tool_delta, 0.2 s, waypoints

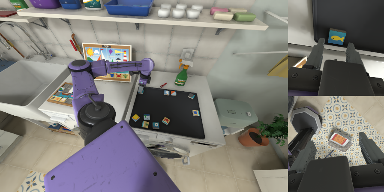R 519 144 -373, 0 100 0, 64 0 -77, 94. L -21 558 505, -20 98 4, -18 0 -98, 48. Base. Head 50 52. Camera 608, 0 79 61, 100 0 0

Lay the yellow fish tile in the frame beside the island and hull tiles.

R500500500 L501500508500500500501 B500500500 E499500
